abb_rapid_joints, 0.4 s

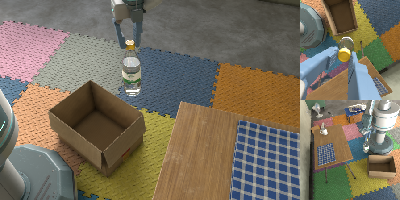R joints -45 42 100 -1 37 101, 431 397 771, 1 0 -100, 82 57 1, 30. Torso joints 79. Camera 673 -296 1321, -17 64 -75, 96 28 2
MoveAbsJ [-44.9,42.2,99.9,-0.8,37.4,100.5], vmax, fine, tool0;
g_MoveTo 29.9;
Set_torso [78.5];

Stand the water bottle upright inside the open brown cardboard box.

MoveAbsJ [-54.1,43.4,105.7,0.2,30.7,103.9], vmax, fine, tool0;
g_MoveTo 0.0;
